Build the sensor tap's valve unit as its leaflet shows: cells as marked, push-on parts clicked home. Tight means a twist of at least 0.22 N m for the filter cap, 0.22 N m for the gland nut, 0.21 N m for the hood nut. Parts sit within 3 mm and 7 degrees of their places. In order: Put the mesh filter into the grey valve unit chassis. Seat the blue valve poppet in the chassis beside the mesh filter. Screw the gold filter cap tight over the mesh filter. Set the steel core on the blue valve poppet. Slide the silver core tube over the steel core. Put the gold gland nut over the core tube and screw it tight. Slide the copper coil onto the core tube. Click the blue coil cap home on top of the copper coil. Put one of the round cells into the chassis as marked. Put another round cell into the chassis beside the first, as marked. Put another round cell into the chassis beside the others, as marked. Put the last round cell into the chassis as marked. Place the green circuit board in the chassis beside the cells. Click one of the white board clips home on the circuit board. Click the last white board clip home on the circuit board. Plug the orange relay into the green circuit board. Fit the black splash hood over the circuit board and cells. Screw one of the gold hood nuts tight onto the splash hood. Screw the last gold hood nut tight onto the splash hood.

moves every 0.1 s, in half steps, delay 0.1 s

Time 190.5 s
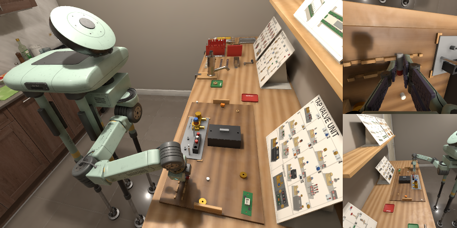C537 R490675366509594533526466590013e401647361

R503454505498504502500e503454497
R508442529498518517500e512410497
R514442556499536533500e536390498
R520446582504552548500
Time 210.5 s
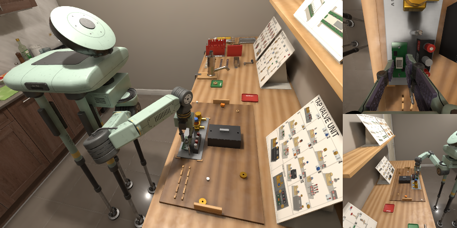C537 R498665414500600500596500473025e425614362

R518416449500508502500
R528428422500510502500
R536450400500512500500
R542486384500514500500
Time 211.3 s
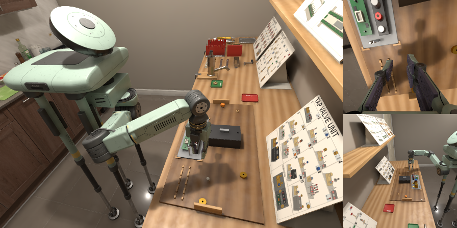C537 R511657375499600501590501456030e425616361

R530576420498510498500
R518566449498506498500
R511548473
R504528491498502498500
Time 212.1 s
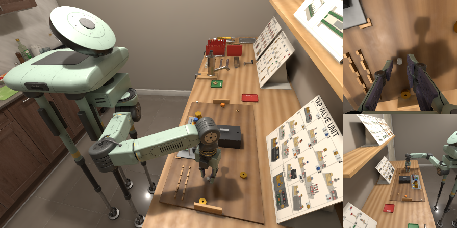C537 R516671363500600500587500451030e426624359

R500510502
R500516502
R500520500
R500518500
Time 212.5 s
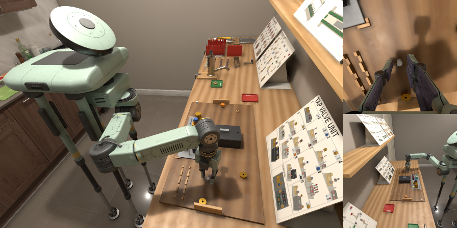C537 R516674363500600500587500451030e426625359

R498510500
hold
R500500500
R502500500500500500477
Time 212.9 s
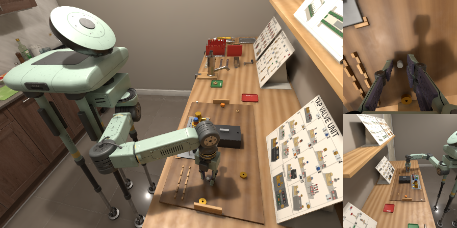C537 R516675363500600500587500451030e426626359

hold
R500500500
hold
hold
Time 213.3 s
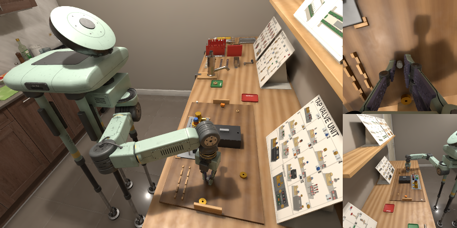C537 R516675363500600500587500451011e426626358

hold
hold
R500500500500500500496
hold
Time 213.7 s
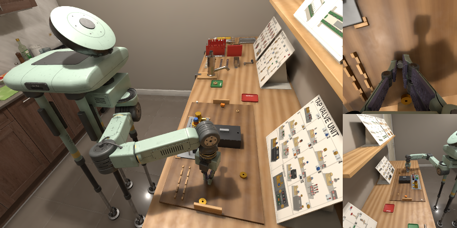C537 R516675363500600500587500451011e426626358

hold
hold
hold
R496482509
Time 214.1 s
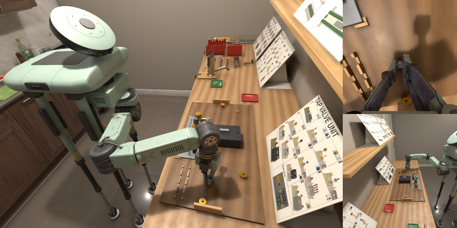C537 R516675363500600500587500451010e426626358

R490460519500502500500
R480434539500506500500
R472418557500508502500
R463412576500510502500
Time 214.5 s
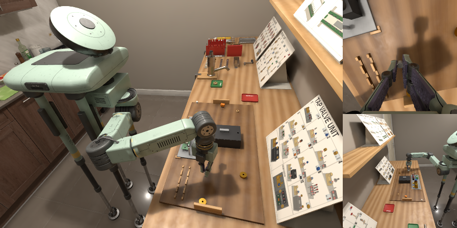C537 R512663371501600499585499448010e424619360

R458420587500512502500
R453430596502514502500
R450442601502514502500
R451470603502514502500
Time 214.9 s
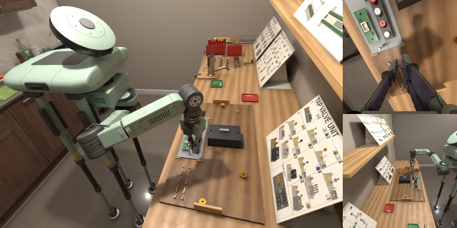C537 R503648390500600499580499440010e419609364

R453502596502514502500e478472513
R466540571502510502500
R478566542
R490572521
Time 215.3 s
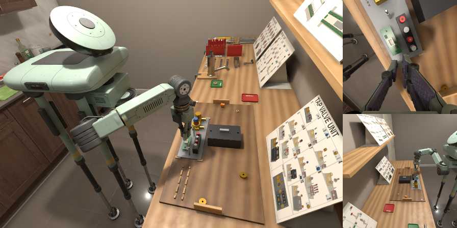C537 R495654405500600499576500435010e416606365

R496558509502502500500
R499546504
R500538500
R500522500
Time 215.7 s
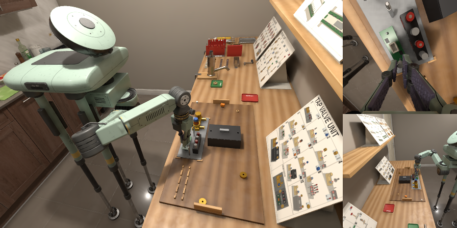C537 R495665406500600500575500434010e416611363

R500508500
hold
hold
R500502500
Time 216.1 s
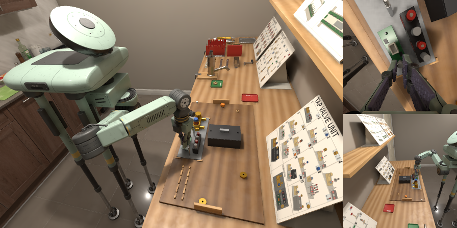C537 R495666406500600500575500434010e416611363

R500508500
R500510498
hold
R502502500
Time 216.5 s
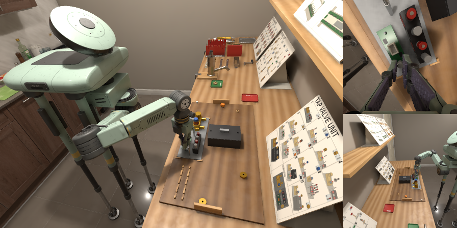C537 R495668406500600500575500434010e416612363

R502502502
R500504502
R498504502
hold
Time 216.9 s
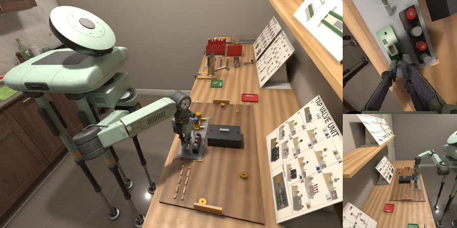C537 R495668406500600500575500434010e416612363

R496504501
R496502501
R498502498
R500500498
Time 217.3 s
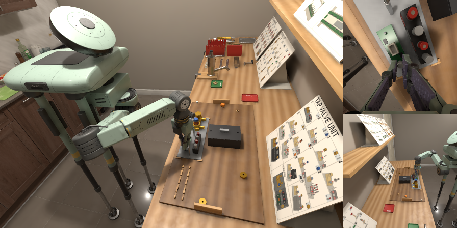C537 R495668406500600500575500434010e416612363

hold
R502502498
hold
R502504500
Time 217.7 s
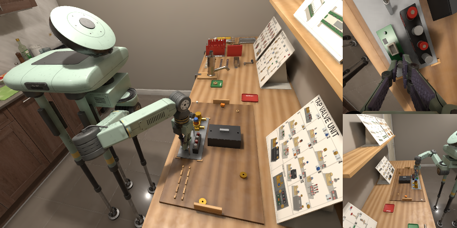C537 R495668406500600500575500434010e416612363

hold
R500502500
hold
hold
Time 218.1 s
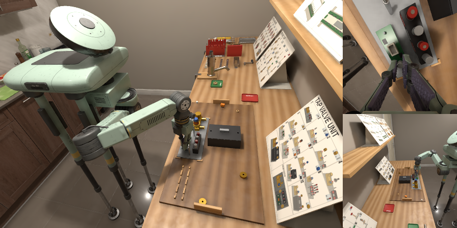C537 R495669406500600500575500434010e416612363

R500502500
R500504500
R500508500
R500508500
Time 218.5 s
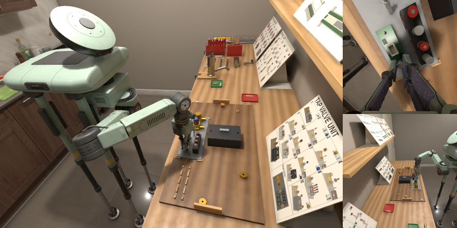C537 R495670406500600500575500434010e416613362

R500508500
R500510500
R500514500
R500516500
